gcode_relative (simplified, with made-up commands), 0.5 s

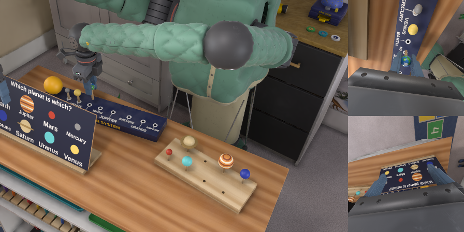R 816 -352 303, 0 0 -100, 0 -100 0, 110. L 504 -276 118, 0 1 -100, -99 -13 0, 24. Camera 1276 412 985, -65 -30 -70, -47 88 5

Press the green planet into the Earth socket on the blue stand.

T1 G91 G1 X-0.9 Y1.0 Z1.1
T2 G91 G1 X-1.0 Y-14.7 Z-14.1 A0.0 B0.0 C0.0 S0.5
